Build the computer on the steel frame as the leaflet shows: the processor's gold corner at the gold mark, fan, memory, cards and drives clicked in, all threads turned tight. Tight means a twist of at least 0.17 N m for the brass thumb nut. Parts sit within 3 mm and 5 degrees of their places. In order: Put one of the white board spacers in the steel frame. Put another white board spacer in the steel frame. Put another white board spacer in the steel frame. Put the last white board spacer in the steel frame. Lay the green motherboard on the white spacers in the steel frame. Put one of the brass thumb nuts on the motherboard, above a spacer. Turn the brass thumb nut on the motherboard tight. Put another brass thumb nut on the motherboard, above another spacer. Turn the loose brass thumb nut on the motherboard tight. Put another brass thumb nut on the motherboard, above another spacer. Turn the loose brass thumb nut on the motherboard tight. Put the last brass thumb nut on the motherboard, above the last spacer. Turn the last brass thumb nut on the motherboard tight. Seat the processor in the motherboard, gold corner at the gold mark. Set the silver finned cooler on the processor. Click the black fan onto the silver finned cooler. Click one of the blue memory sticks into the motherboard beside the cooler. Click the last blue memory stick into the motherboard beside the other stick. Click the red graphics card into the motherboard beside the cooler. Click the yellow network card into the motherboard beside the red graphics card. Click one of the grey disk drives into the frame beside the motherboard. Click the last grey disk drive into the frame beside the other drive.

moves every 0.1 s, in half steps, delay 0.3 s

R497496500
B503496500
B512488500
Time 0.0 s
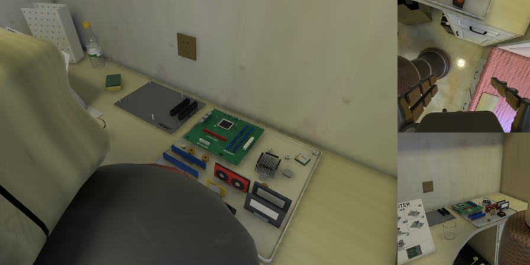C543 R494588255501600500596499472132e425441264

R501498499 B523476500
B532466500
B537460499
B538458499
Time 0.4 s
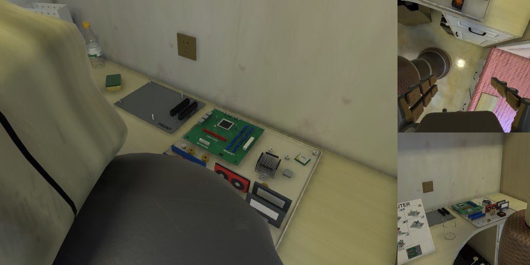C543 R497588256501600500596499472132e427441266

B535462500
B528470500
B518481500
B508492500
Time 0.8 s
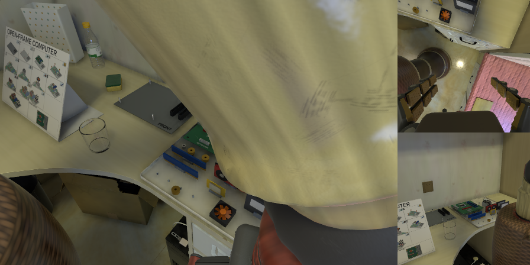C543 R522589268500600500596500472132e451441277

hold
hold
hold
hold
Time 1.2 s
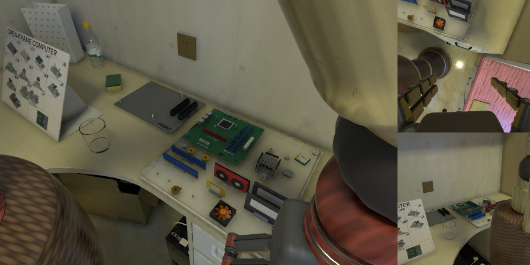C543 R526588271501600500596499472132e456440280

hold
hold
hold
R501502518500500500460
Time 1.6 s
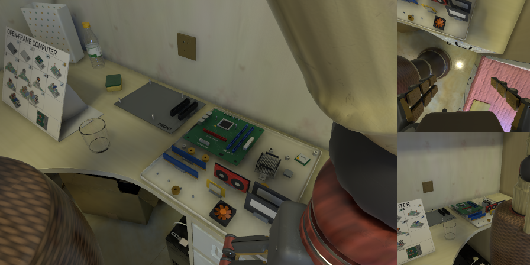C543 R527588271500600500596500472132e457441280

R511508542500500500460
R518516567500500500460
R523522585
R526526603
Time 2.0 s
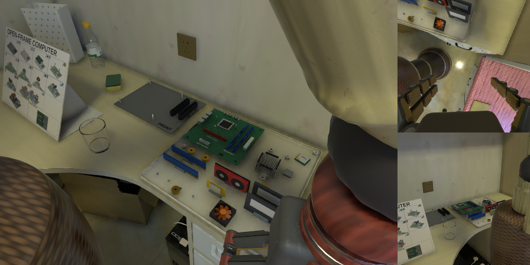C543 R528589275500600500596500472132e459442282

R530528616
R531530620501500499460
R531530620501500499460
R531530620501500499460
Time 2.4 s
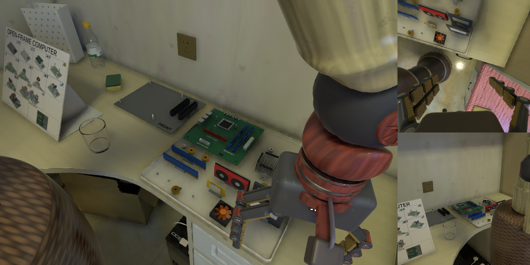C543 R534595296500600499596500471118e465446292

R531528620503500497460
R532528622504500499460
R532528622504500499460
R534530621501500499460
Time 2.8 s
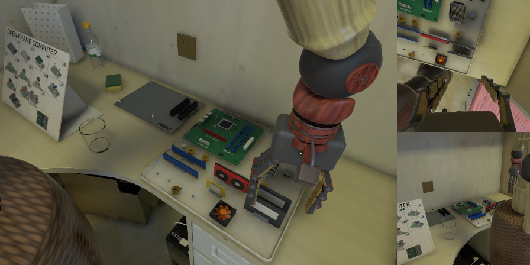C543 R541602321500600498596499471088e473454305

R534530621501500499460
R532530622501500499460
R534530621
R531528618
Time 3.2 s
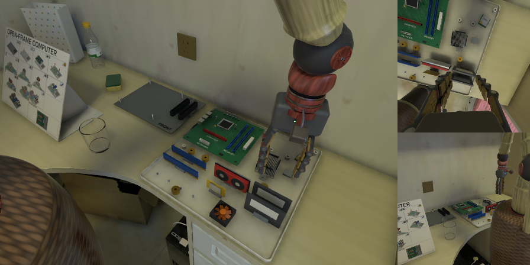C543 R548609347500600499596500471054e480465319

R531528615
R528526605
R525528590
R517534563
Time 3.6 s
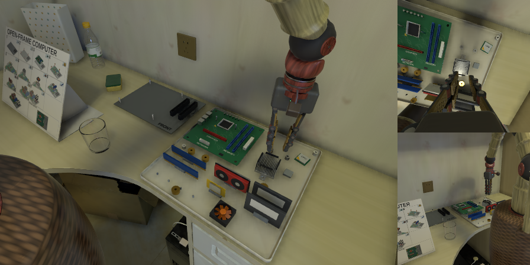C543 R554615369500600498596500471024e484475330

R510542537
R504540513
R503530503
R499514499
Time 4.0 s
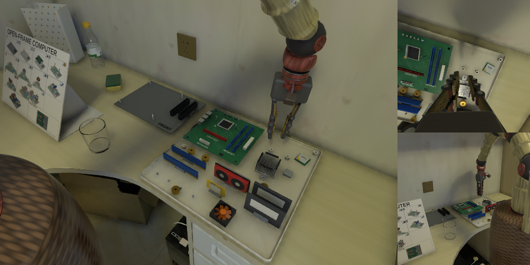C543 R559624387500600499596500471024e488491342

hold
hold
R499496499
hold
